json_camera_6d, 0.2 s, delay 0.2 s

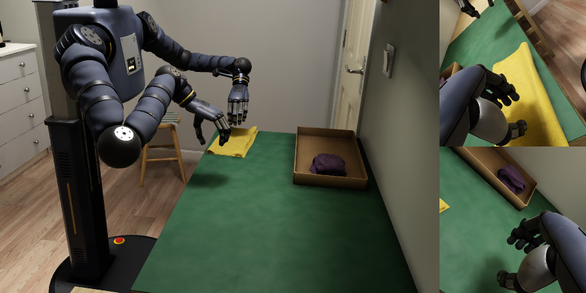R -22 -20 1193, 9 93 37, 99 -5 -11, 41, tips 15 19 124, 21 75 126, 3 75 125, -13 75 122, -28 77 109. L 50 -99 1534, -3 97 26, 16 -25 95, 30, tips 15 -25 124, 21 -69 125, 4 -70 126, -13 -70 121, -28 -72 109. Base. Camera 1360, 1 -92 -39
{"right": {"position": [-0.022, -0.020, 1.193], "rotation": [0.080, -0.374, 0.924, 0.993, -0.050, -0.106], "gripper": 0.041, "thumb": [0.015, 0.019, 0.124], "index": [0.021, 0.075, 0.126], "middle": [0.003, 0.075, 0.125], "ring": [-0.013, 0.075, 0.122], "little": [-0.028, 0.077, 0.109]}, "left": {"position": [0.050, -0.099, 1.534], "rotation": [-0.986, -0.074, 0.147, 0.161, -0.251, 0.955], "gripper": 0.030, "thumb": [0.015, -0.025, 0.124], "index": [0.021, -0.069, 0.125], "middle": [0.004, -0.070, 0.126], "ring": [-0.013, -0.070, 0.121], "little": [-0.028, -0.072, 0.109]}, "base": [0.000, 0.000, 0.000]}

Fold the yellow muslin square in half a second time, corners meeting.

{"right": {"position": [-0.022, -0.019, 1.193], "rotation": [0.080, -0.374, 0.924, 0.993, -0.050, -0.106], "gripper": 0.041, "thumb": [0.015, 0.019, 0.124], "index": [0.021, 0.075, 0.126], "middle": [0.004, 0.075, 0.125], "ring": [-0.013, 0.075, 0.122], "little": [-0.028, 0.077, 0.109]}, "left": {"position": [0.050, -0.069, 1.547], "rotation": [-0.987, -0.074, 0.146, 0.160, -0.250, 0.955], "gripper": 0.030, "thumb": [0.015, -0.025, 0.125], "index": [0.021, -0.069, 0.125], "middle": [0.004, -0.070, 0.126], "ring": [-0.013, -0.070, 0.121], "little": [-0.028, -0.072, 0.109]}, "base": [0.000, 0.000, 0.000]}
